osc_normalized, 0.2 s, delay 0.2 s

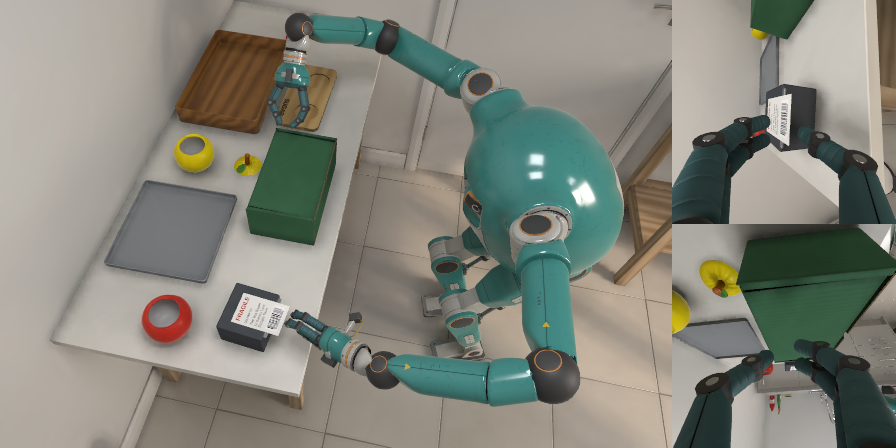R 616 -221 971, 19 62 -76, -95 32 2, 22, tips 0 -20 146, 12 19 147, -12 19 147. L 618 323 881, 69 -61 -38, -37 15 -92, 30, tips 0 24 146, 12 -23 146, -12 -23 147. Base. Camera 613 795 1968, -8 -56 -82, -100 9 3

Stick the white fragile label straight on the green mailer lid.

[0.000, 0.000, 0.000, 0.000, 0.000, 0.000, 0.66, 0.000, 0.000, 0.000, 0.000, 0.000, 0.000, 0.000, 0.000, 0.000, 0.078, -0.065, -0.006, 0.000, 0.000, 0.000, 0.53, 0.000, 0.000, 0.000, 0.000, 0.000, 0.000, 0.000, 0.000, 0.000, 0.000, 0.000, 0.000]
